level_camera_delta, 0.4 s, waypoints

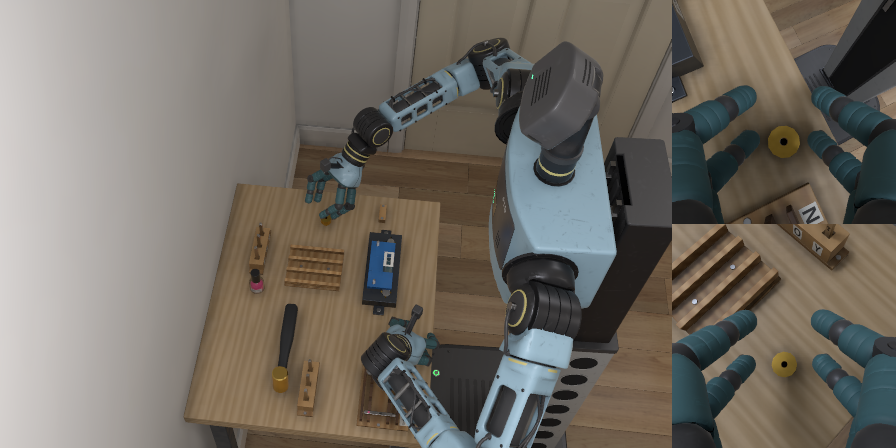R -28 1527 1097, -51 77 -40, -61 0 79, 36, tips 19 -26 131, 19 26 131, -19 30 131, -19 -30 131. L 169 1564 781, 35 76 55, 85 0 -53, 36, tips 19 26 131, 19 -26 131, -19 -26 131, -19 26 131. Base. Camera 1606, 0 82 57, 100 0 0

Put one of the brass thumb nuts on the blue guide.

R500500500t500500500i500501500m500500500r500500500 L500510500500500500501t500500500i500500500m500499500r500501500 B500500500
